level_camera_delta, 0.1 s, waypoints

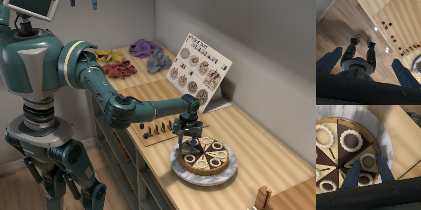R 114 839 920, 0 100 -1, -97 0 24, 37. L -333 408 1381, 0 100 0, 90 0 -43, 110. Base. Camera 928, 0 57 82, 100 0 0

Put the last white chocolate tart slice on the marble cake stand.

R501503500499499500513 L500501500 B499500500
